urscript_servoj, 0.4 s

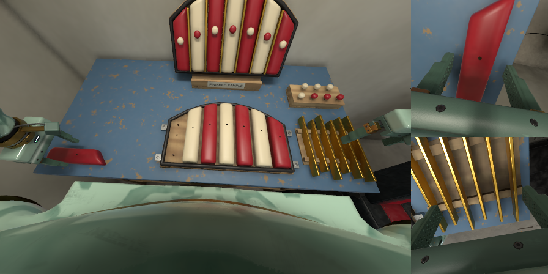R joints 27 110 -36 125 -105 76 4, 333 -459 105, 1 -1 -100, -1 -100 1, 110. L joints 75 110 -87 135 103 -81 -39, 267 447 56, 1 0 -100, -100 0 -1, 68. Torso joints 266. Base. Head 3 66. Camera 155 3 471, 41 2 -91, 5 -100 0
servoj([0.4794, 1.9272, -0.6269, 2.1881, -1.8354, 1.3227, 0.0678]) # right
rq_move(0) # right
servoj([1.3024, 1.9171, -1.5227, 2.3627, 1.8017, -1.4068, -0.6884]) # left
rq_move(97) # left
set_torso([0.266])
set_base([0.000, 0.000, 0.0000])
set_head([0.0522, 1.1499])

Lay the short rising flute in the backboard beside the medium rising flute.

servoj([0.4782, 1.9267, -0.6252, 2.1881, -1.8367, 1.3240, 0.0683]) # right
servoj([1.2963, 1.9137, -1.5377, 2.3582, 1.7797, -1.3873, -0.6978]) # left
set_base([0.000, 0.000, 0.0007])
